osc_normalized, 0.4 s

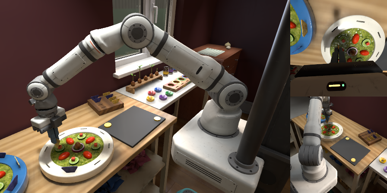R 527 467 914, -1 -1 -100, 22 -98 0, 2. Base. Camera -101 689 1406, 56 -69 -45, -77 -64 3

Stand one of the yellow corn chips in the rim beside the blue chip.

[-0.168, 0.313, -0.062, -0.012, -0.002, -0.253, 0.89, 0.000, 0.000, 0.000]
